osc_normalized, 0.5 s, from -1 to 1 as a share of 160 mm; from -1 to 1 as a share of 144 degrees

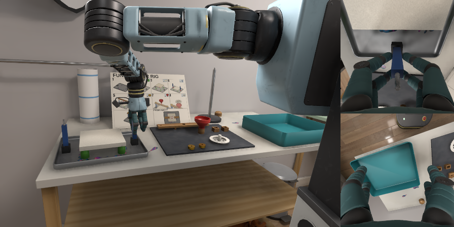R 442 -207 289, 0 0 -100, 0 100 0, 112, tips 19 -66 131, 19 66 131, -19 66 131, -19 -66 131. L 347 481 69, 3 -6 -100, 93 36 0, 17, tips 18 17 130, 19 -16 131, -19 -9 128, -19 9 128. Base. Camera -390 389 338, 96 -4 -26, -3 -100 6

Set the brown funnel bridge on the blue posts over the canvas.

[-0.002, -0.001, 0.001, 0.000, 0.000, 0.000, -1.00, 0.000, 0.000, 0.000, 0.000, 0.000, 0.000, 0.000, 0.000, 0.000, 0.000, 0.000, 0.000, 0.006, -0.002, 0.399, 0.000, 0.000, 0.000, 0.08, 0.000, 0.088, 0.001, 0.000, -0.095, 0.001, 0.000, -0.132, 0.016, 0.000, 0.132, 0.016, 0.000, 0.000, 0.000]
